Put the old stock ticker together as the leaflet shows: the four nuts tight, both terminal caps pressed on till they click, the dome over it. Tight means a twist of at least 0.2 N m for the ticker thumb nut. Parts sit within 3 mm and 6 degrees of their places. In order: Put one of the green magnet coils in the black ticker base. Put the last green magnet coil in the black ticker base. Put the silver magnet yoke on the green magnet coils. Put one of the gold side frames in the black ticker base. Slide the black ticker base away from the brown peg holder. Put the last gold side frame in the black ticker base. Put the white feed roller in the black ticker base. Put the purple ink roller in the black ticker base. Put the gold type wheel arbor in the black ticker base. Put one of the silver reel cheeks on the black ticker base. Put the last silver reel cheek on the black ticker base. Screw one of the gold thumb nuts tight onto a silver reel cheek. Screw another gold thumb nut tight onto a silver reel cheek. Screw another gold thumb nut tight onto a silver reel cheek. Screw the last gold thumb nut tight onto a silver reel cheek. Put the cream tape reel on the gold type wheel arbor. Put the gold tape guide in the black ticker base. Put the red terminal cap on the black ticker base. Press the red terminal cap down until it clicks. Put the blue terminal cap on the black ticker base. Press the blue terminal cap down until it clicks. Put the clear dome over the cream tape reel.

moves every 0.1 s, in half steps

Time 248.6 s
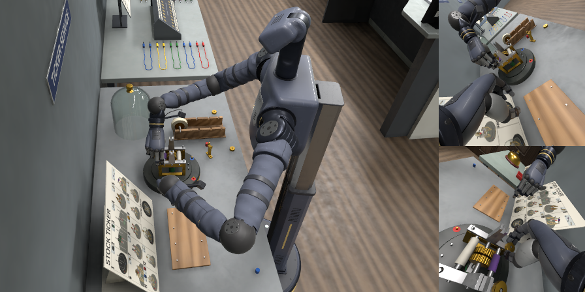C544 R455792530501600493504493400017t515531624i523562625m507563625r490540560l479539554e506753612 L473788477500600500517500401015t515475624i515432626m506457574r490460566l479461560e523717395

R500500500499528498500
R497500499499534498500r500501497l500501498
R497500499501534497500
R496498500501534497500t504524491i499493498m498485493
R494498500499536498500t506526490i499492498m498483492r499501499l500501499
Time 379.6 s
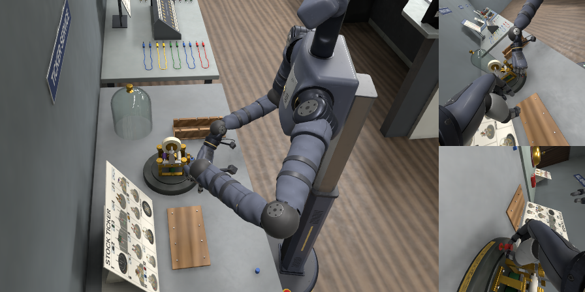C544 R491812528442581492512498401003t515534624i516558625m507545563r490542556l478541551e578756599 L496765476500600500517500401015t515475624i515432626m506457574r490460566l479461560e547694394

R499510503
R501510502
R500510500
R500512500
R500508500
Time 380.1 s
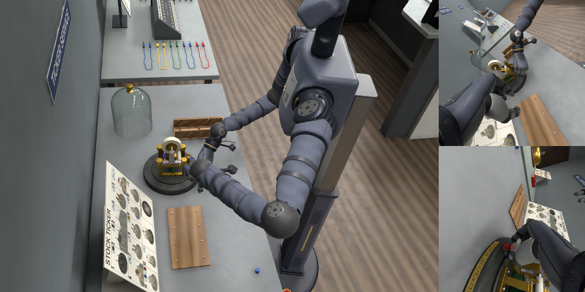C544 R491815529441580491512498401003t515534624i516558625m507545563r490542556l478541551e577756600 L496765476500600500517500401015t515475624i515432626m506457574r490460566l479461560e547694394

hold
hold
Rt501507498i501493498r500501500
Rt500502499i500498499r500501500
Rt500499500i500501500r500499500
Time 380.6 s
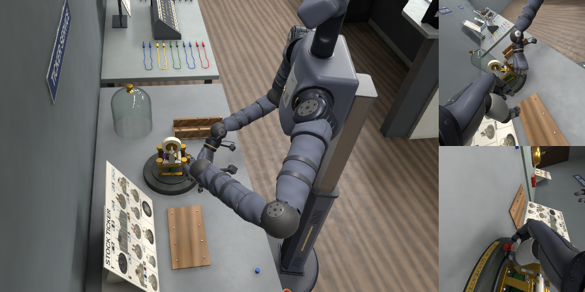C544 R491815529441580491512498401004t515533624i516559625m507545563r490543556l478541551e577756600 L496765476500600500517500401015t515475624i515432626m506457574r490460566l479461560e547694394

Rt500498500i500502500r500499500
Rt500497500i499503500
Rt500496500i499505500m500500501
Rt500494500i499507500m500501503r500499502l500499504
R500500500m500499506r500499506l500499503
